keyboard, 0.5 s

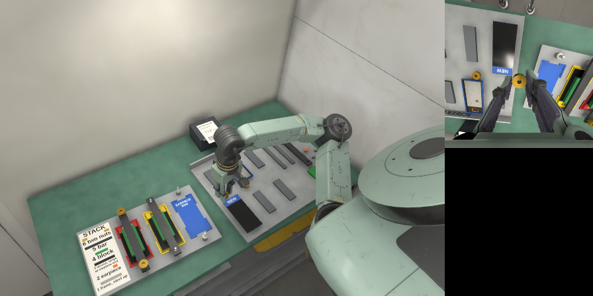R 45 884 622, 0 100 0, -74 1 -67, 26. Base. Camera 1021, 3 73 68, 100 -4 0

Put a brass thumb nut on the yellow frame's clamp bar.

> a84 f6 s85 q36 x2
